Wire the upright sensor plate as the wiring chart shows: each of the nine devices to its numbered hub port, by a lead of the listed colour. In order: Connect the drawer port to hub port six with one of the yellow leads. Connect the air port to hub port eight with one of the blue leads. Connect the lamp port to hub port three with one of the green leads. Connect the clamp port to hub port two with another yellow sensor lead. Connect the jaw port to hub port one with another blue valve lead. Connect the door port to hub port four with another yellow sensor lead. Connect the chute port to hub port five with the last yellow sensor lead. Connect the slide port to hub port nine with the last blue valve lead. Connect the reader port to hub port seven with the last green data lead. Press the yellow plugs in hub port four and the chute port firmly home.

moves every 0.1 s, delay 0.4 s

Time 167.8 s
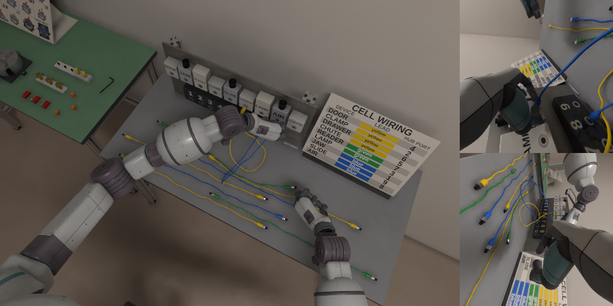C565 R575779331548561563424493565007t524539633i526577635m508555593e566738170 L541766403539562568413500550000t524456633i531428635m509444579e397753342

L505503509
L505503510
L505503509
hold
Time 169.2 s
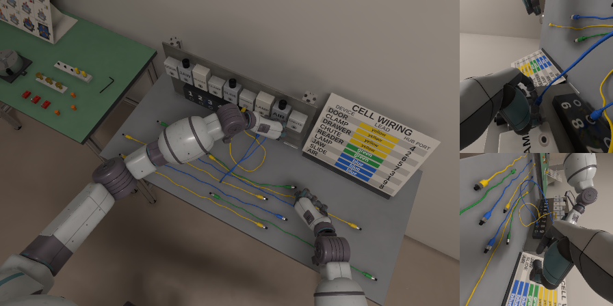C565 R575778331548561563424493565007t524539633i526577635m508555593e566738170 L542766405539562568413500550000t524457633i532429634m509444579e399752341

hold
L502502504t501487494i498512494
L500501500t500496498i499504498
R501502502 L497502495500499500500t501500500i501500500
L494504491t501501500
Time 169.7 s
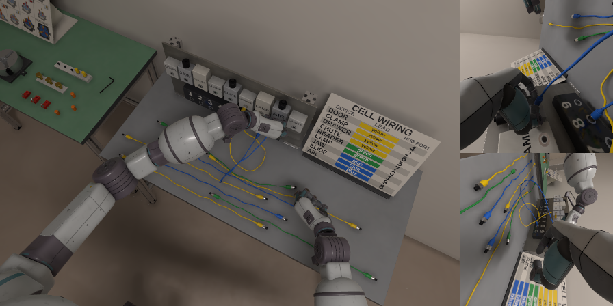C565 R575778331548561563424493565007t524539633i526577635m508555593e566738170 L543766405539562568413500550000t524457633i532429634m509444579e400752341

L491506486500498500500i501499500
L491506486t501501499
L494503491t501502499i500498499m500500501
L498501497
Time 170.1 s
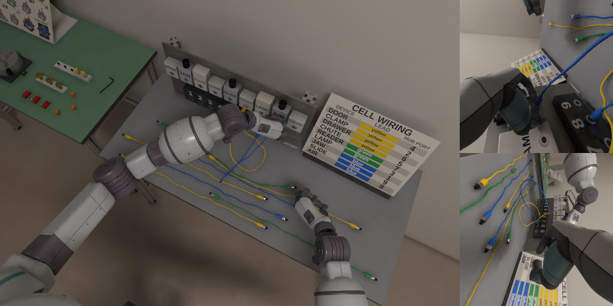C565 R575779332548561563424493565007t524539633i526577635m508555593e566738170 L542767404538562569413500549001t523457633i531428635m509444579e397754342

L501501500500500500500i499498500m500501503
L501501500t500500501i498499501m500501506
Li497499501m500502509
Lt500497501i496500501m500501511
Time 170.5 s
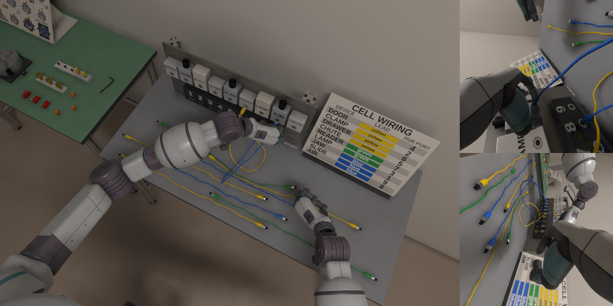C565 R575779331548561563424493565007t524539633i526577635m508555593e566738170 L539768400537562569412500547003t524459633i532427635m509444579e394757341

Lt500494500i497504500
Li499505500
L502497499t500496500i500502500
L504494499t500498498i500503498m500500499
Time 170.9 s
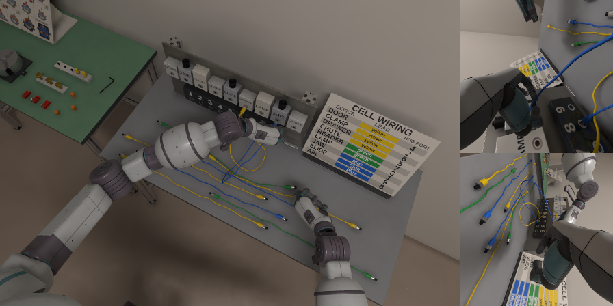C565 R575779332548561563424493565007t524539633i526577635m508555593e566738170 L539769400537562569412500547004t524460633i529424635m509446587e394757341

L504495501t501492495i501509495m500500497
L504498504t501486492i502514491m500501496
L503500506t502484492i503515492m500500496
L504500508t501484492m500500496
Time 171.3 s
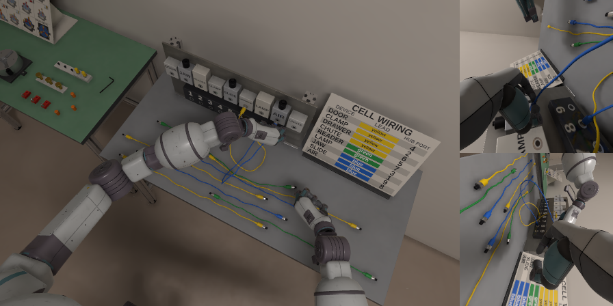C565 R575779332548561563424493565007t524539633i526577635m508555593e566738170 L539768399537562569412500547000t524456634i527427636m509446593e394757341

L504500509m500500496
L504501510m500500496
Lm500500496
L503502509
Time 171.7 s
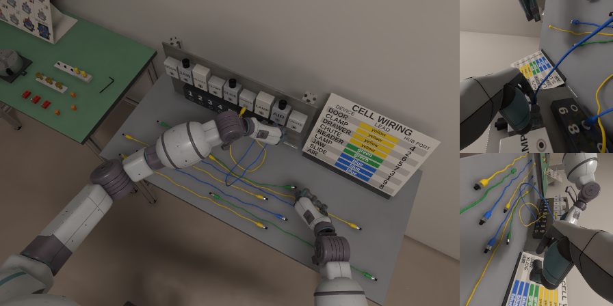C565 R575779331548561563424493565007t524539633i526577635m508555593e565738170 L541767399537562569412500547000t525456633i527427635m509446589e396756341

Li502515493m500500496
hold
hold
L503502510500500500500m500499498
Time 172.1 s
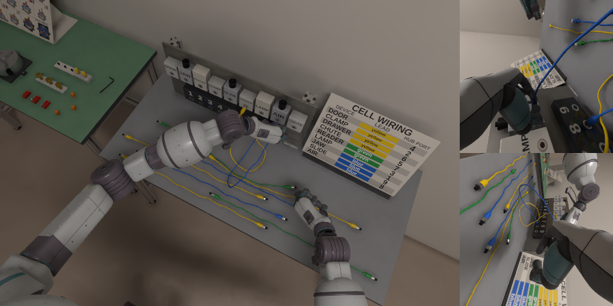C565 R575778331548561563424493565007t524539633i526577635m508555593e566738170 L541766400537562569412500547000t526457633i528427634m509446583e397755341

L504501509
L503501507
hold
hold
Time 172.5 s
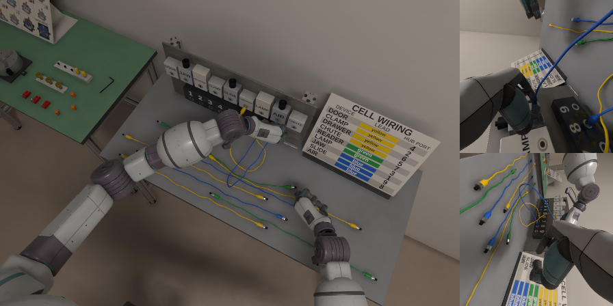C565 R575778331548561563424493565007t524539633i526577635m508555593e566738170 L541766401537562569412500547000t526457633i527427634m509446580e397755341

hold
L503502505
L503502506
hold
hold
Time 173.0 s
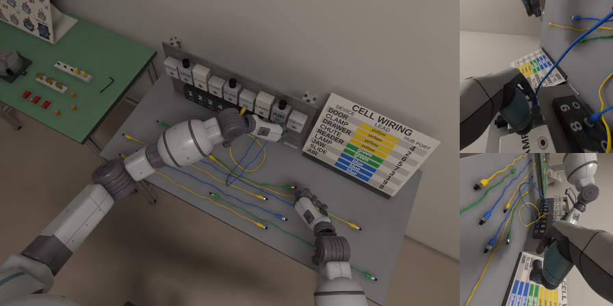C565 R575779331548561563424493565007t524539633i526577635m508555593e566738170 L542766402537561569412500547001t526457633i527427634m509445579e397754341

L503502506
hold
L503502505
L501501502e498496502
L499500499
L499500498
hold
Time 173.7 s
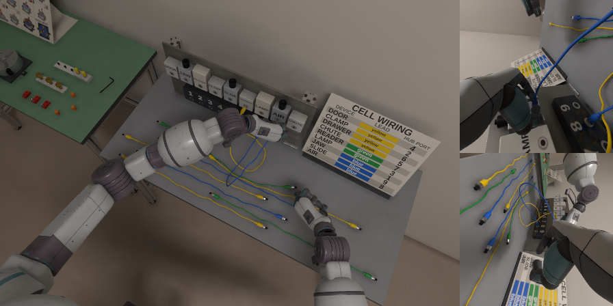C565 R575778331548561563424493565007t524539633i526577635m508555593e566738170 L542766402537561569412500547001t526457633i527427634m509445579e398754341

hold
Lt501487494i502512494m500499499
Lt501489495i502510495
L500500501t501487494i502511494
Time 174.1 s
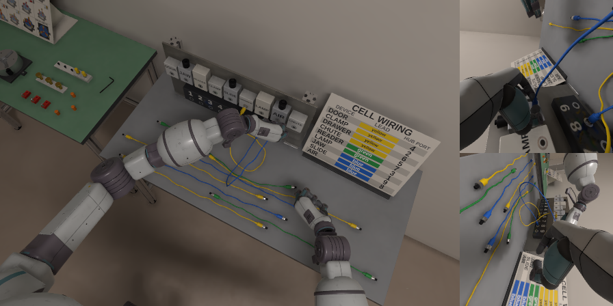C565 R575779332548561563424493565007t524539633i526577635m508555593e566738170 L542767402537561570412500547000t525457633i527428635m509445579e396754342

L501501502t502485493i503513493
L501502504t502484492i503514492
L502502505t502483492i503515492
L503502505m500500501
L503502506
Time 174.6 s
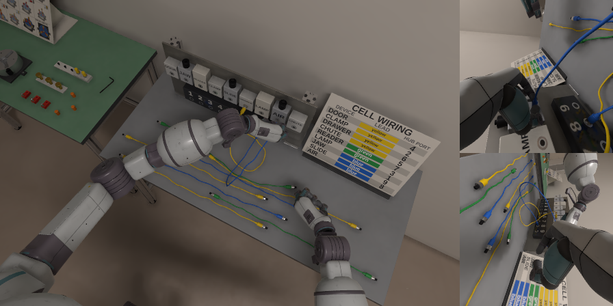C565 R575779332548561563424493565007t524539633i526577635m508555593e566738170 L542767402537562569412500547001t525457633i527428635m509444578e396754342

L504503507
L504503508
L504502508
L504502506
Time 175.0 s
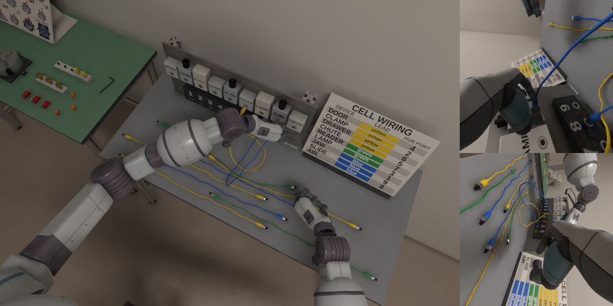C565 R575779331548561563424493565007t524539633i526577635m508555593e565738170 L542766402537562569412500547001t525457633i529428635m509444578e397753342

L503501504
hold
L502501503
hold
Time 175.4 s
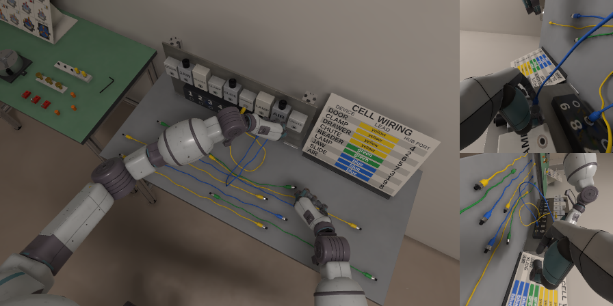C565 R575779331548561563424493565007t524539633i526577635m508555593e566738170 L542767404537562570412500547001t525457633i529428635m509444579e398753342

hold
L503501504
L503501505
L503501505t503483492
L503501505
hold
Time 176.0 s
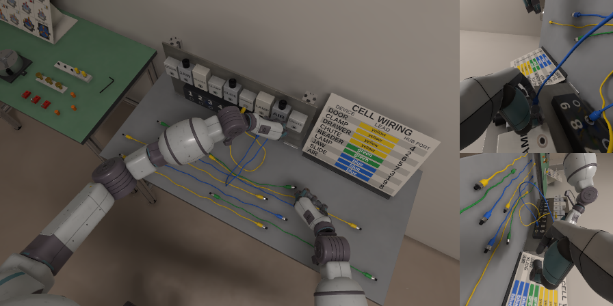C565 R575779331548561563424493565007t524539633i526577635m508555593e566738170 L543767404537562569412500547001t525457633i529428635m509444579e399752341

L503501505
hold
hold
L501501501
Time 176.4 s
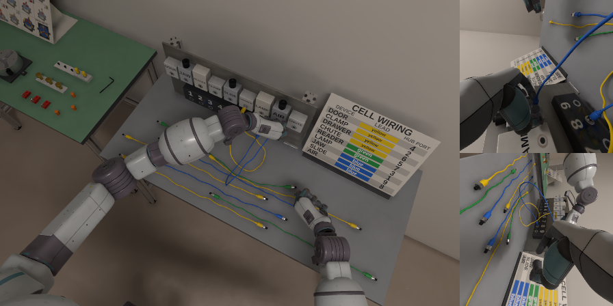C565 R575779331548561563424493565007t524539633i526577635m508555593e565738170 L543767405537562569412500547001t525457633i529428635m509444579e399752341

L499501498
L499501497
hold
hold
R500500500 L501500500t504487494i501512494
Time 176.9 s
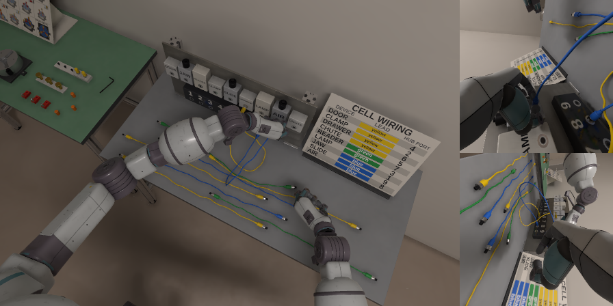C565 R575779331548561563424493565007t524539633i526577635m508555593e566738170 L543767405537562569412500547001t525457633i529428635m509444579e398753342

R500501501 L500499499t501496498i500504498
R498503504500502500500 L496494491t500501500i500499500
R496505507500505500500 L490488482
R493506509500507500500 L484484470t500501500
